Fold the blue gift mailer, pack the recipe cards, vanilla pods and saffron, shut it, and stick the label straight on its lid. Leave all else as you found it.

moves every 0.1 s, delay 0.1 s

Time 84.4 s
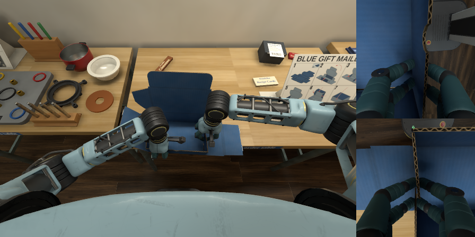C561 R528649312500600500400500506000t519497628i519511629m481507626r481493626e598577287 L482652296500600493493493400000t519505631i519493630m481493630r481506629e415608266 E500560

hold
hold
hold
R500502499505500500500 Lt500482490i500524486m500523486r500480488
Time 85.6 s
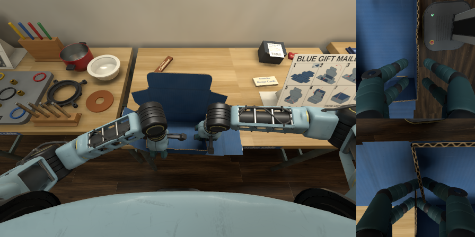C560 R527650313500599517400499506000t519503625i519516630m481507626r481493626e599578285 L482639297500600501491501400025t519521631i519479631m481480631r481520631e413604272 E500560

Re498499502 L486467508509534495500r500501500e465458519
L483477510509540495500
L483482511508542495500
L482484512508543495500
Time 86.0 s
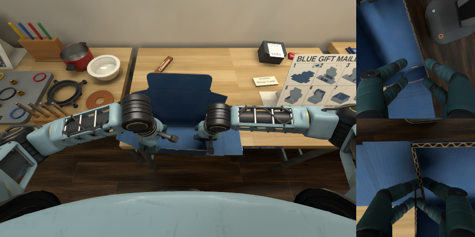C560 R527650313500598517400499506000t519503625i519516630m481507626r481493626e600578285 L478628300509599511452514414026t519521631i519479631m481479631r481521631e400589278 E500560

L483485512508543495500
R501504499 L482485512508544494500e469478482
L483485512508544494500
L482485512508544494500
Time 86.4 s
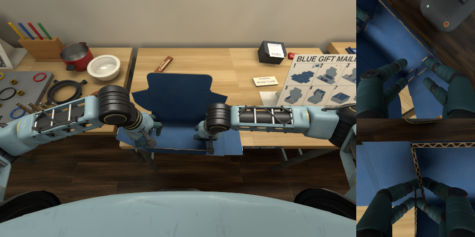C560 R527650313500598517400499506000t519503625i519516630m481507626r481493626e600577285 L473624304519597512422523442026t519521631i519479631m481479631r481521631e392583275 E500560

L483485513509543495500
L483485513509543495500
L482486513509541494500
L475489510508531489500
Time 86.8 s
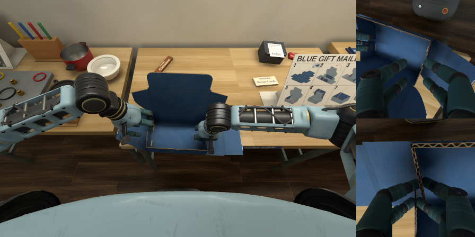C560 R528650313500598517400499506000t519503625i519516630m481507626r481493626e600577285 L468619308530595509406531487026t519521631i519479631m481479631r481521631e384576269 E500560

L468493506506519484500
L462496503504509480500
L458497502503504478500
L454499503502503477500
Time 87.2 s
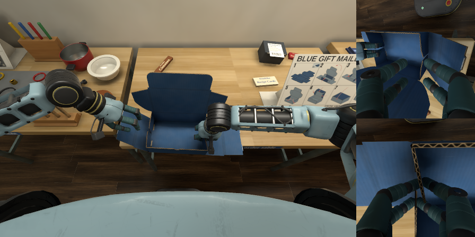C560 R528650313500598517400499506000t518503625i519516630m481507626r481493626e600577285 L459616310548588506412547510026t519521631i519479631m481479631r481521631e376568258 E500560

R501504499500500499500 L448502506502502478500
L443508509502501482500
L441514510502501487500
L448527509
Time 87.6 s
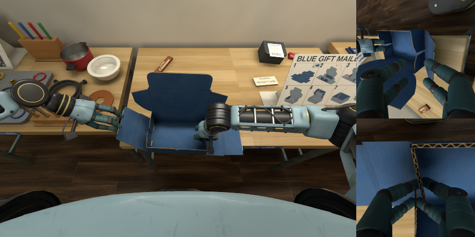C560 R528650313500598517400499506000t518503625i519516630m481507626r481493626e600577286 L443617312567574506426566512026t519521631i519479631m481479631r481521631e371555245 E500560

L458539507501500496500
L475551504500500500500
L489559501500500502500
L499563499500500504500
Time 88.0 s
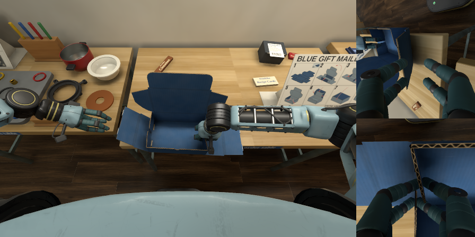C560 R528650313500598517400499506000t518503625i519516630m481507626r481493626e600577286 L429632315570571507429569513026t519521631i519479631m481479631r481521631e372558246 E500560

L503562498500500504500
L503545498
L503525498
L502510499501499502500
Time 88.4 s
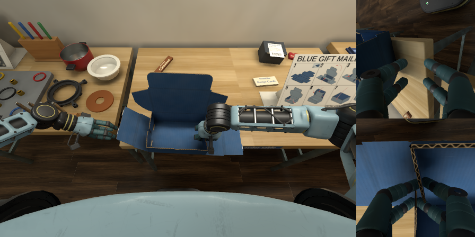C560 R528650313500598517400499506000t518503625i519516630m481507626r481493626e600577285 L429648315568573506427567513026t519521631i519479631m481479631r481521631e374567249 E500560

hold
hold
hold
hold
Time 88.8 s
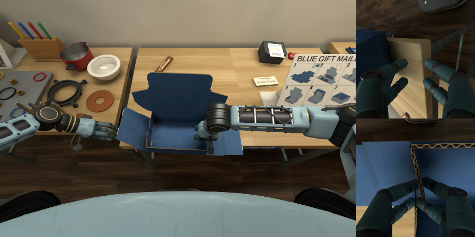C560 R528650313500598517400499506000t518503625i519516630m481507626r481493626e600577286 L430649315568573507426566513026t519521631i519479631m481479631r481521631e374568249 E500560

hold
hold
L502498500
hold
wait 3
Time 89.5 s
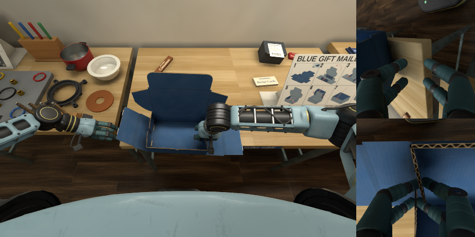C560 R528650313500598517400499506000t518503625i519516630m481507626r481493626e600577286 L430649315567573507426566513026t519521631i519479631m481479631r481521631e374567249 E500560

L521503500500500502500
L541504501e506512513
L556496501500501499500
L560483500499501495500
L557470498497501493500
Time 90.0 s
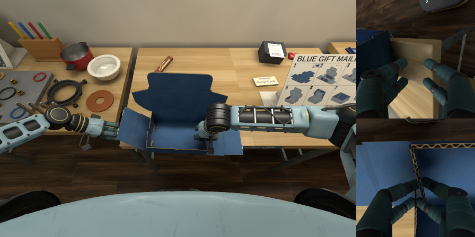C560 R528650313500598517400499506000t518503625i519516630m481507626r481493626e600577286 L439650315567574507426566513026t519521631i519479631m481479631r481521631e375570251 E500560

L553463497496501493500
L551465496496501496500
L548474497497500499500
L540490497498500501500
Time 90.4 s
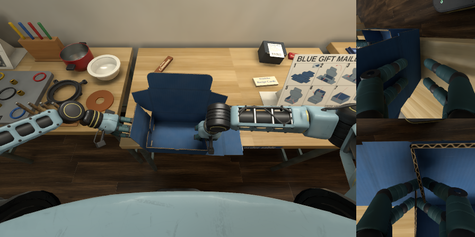C560 R528650313500598517400499506000t518503625i519516630m481507626r481493626e600577286 L456640314571570504430571511026t519521631i519479631m481479631r481521631e377572254 E500560

L529506498499500503500
L517515498500500505500i500498501
L511519498500499509500i500495502m500499501
L508517498502499514500
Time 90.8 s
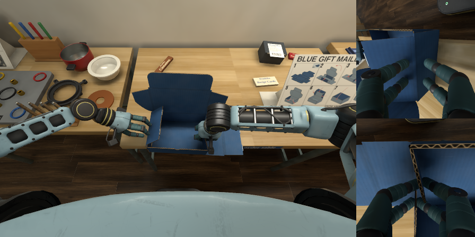C560 R528650313500598518400499506000t518503625i519516630m481507626r481493626e600578286 L467638314570571502429569510023t519521631i519481630m481479631r481521631e380576259 E500560

L507512498504498519500i500497502
L506509498506498523500
L506508498507497525500
L505509498508496525500i500502501
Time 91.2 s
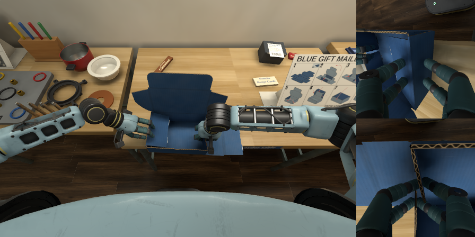C560 R528650313500598518400499506000t518503625i519516630m481507626r481493626e600578286 L468643314554584506416553511030t519521631i519475632m481478631r481521631e382578263 E500560

L504510498509495525500i500504500
L504510497509495524500i500506500
L503509497509496523500i500507499m500502499e520514520
L502506498507497517500i500508499
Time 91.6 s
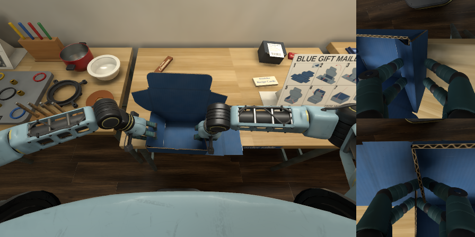C560 R527650313500598518400499506000t518503625i519516630m481507626r481493626e599577286 L469645313531594516405529510031t519521631i519474632m481478632r481521631e387583269 E500560

L500504499504498511500i500508498
Li500508498
hold
Li500507499m500500501
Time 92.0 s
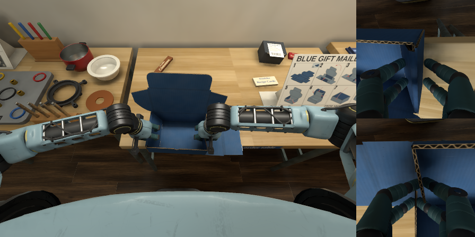C560 R527650313500598518400499506000t518503625i519516630m481507626r481493626e599578286 L470646313520596521402518509028t519521631i519477632m481479631r481521631e389584271 E500560

hold
Li500507498
Li500507498
Lt500499500m500502500
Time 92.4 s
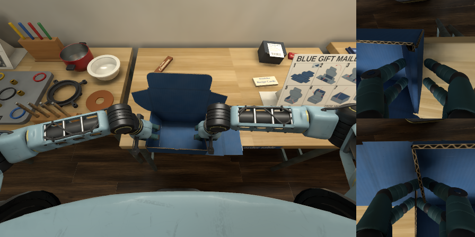C560 R527650313500598518400499506000t518503625i519516630m481507626r481493626e599578286 L470646313519596521402517509027t519521631i519478632m481479631r481521631e390584271 E500560

L498504499502500502500t500495500i500502500m500506500r500496501
L497508497506499505500i500501500
L497511496510498508500t500495500m500506500r500496500
L497513495512497510500t500495500m500501499r500494500
